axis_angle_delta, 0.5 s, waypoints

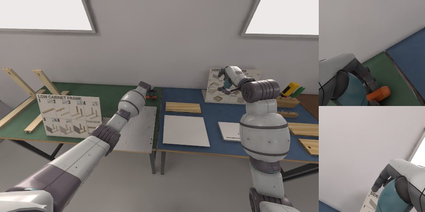R 700 -330 1159, 59 5 -81, 81 -4 59, 38, tips 22 18 153, 22 98 155, 9 54 93. L 936 104 826, 12 -5 -99, -99 0 -12, 21, tips 21 -34 154, 34 -74 155, 9 -76 154. Base. Head 2 46. Camera 127 3 1537, 70 3 -72, 4 -100 0

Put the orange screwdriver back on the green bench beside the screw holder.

right position: 0.0 0.0 0.0; gripper: 3.8; thumb: 0.0 0.0 0.0; index: 0.0 -0.1 0.0; middle: 0.0 0.0 0.1
left position: 0.0 0.0 -0.5; gripper: 0.6; thumb: 0.1 -2.4 -0.7; index: -0.2 1.1 -0.4; middle: 0.0 1.0 -0.4
base: 0.0 0.0 0.0
